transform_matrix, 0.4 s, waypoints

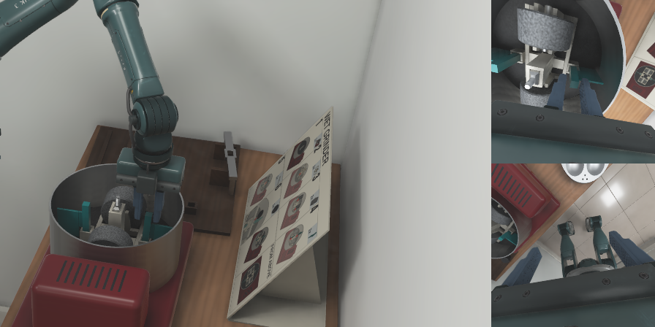R 347 20 1169, 0 -1 -100, 0 -100 1, 110. L 429 346 974, -1 0 -100, 87 50 0, 23. Base. Camera 1137 -524 1907, -42 70 -58, 80 58 12
right matrix: 1.000 0.000 -0.001 0.347 0.000 -1.000 -0.012 0.020 -0.001 0.012 -1.000 1.169; gripper: 0.110
left matrix: -0.498 0.867 -0.006 0.429 0.867 0.498 0.004 0.346 0.006 -0.004 -1.000 0.974; gripper: 0.023
base: 0.000 0.000 0.000

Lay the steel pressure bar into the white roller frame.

right matrix: 1.000 0.000 0.000 0.347 0.000 -1.000 0.000 0.020 0.000 0.000 -1.000 1.169
left matrix: -0.495 0.869 -0.005 0.418 0.869 0.495 -0.002 0.401 0.001 -0.005 -1.000 1.017; gripper: 0.046
